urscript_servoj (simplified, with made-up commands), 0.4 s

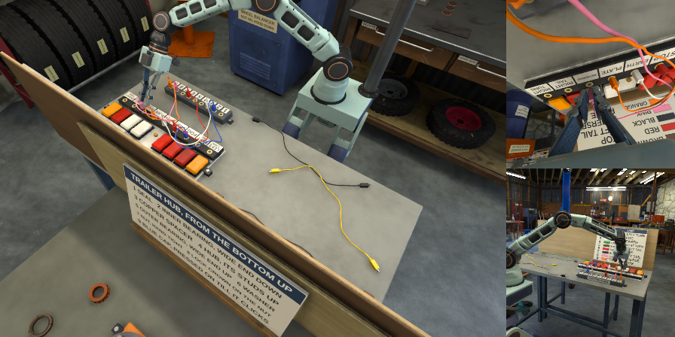R joints 62 47 8 65 32 50 -72, 539 -529 78, 61 -2 -79, 3 100 0, 12. Torso joints 249. Base. Camera 1034 275 836, -50 -31 -81, -56 83 3
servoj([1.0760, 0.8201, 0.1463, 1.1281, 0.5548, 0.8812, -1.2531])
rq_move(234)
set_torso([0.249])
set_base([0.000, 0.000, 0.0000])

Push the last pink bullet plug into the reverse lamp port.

servoj([1.0816, 0.8162, 0.1540, 1.1472, 0.5626, 0.8631, -1.2667])
rq_move(255)
